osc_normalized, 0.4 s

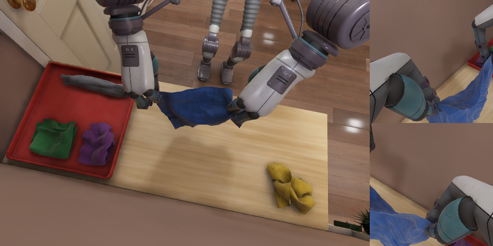R 773 -269 282, 2 17 -99, 100 6 3, 0, tips 20 51 153, 31 64 155, 6 59 153. L 786 -68 316, -3 -18 -98, -91 41 -4, 0, tips 20 -48 154, 30 -62 155, 10 -62 155. Base. Camera 980 -177 765, -29 -1 -96, -14 99 3

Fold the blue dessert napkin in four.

[0.013, -0.061, 0.126, -0.183, -0.033, -0.039, 1.00, 0.000, 0.000, 0.000, 0.000, 0.000, 0.000, 0.000, 0.000, 0.000, -0.021, -0.004, -0.019, 0.000, -0.002, 0.038, 1.00, 0.000, 0.000, 0.000, 0.000, 0.000, 0.000, 0.000, 0.000, 0.000, 0.000, 0.000, 0.000]
